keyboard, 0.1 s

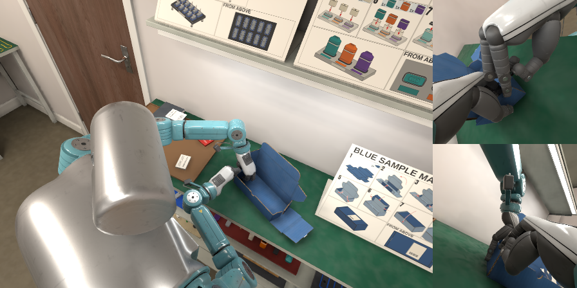R 101 850 598, 55 63 55, 57 -76 30, 0, tips 21 44 80, 16 53 126, 6 44 74. L 139 893 620, -3 97 22, -59 -20 78, 5, tips 15 -37 123, 21 -56 124, 4 -57 123. Base. Camera 1741, 3 75 66, 100 -3 0

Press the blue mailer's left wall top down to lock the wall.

R> index 0 -1 0 L> x5
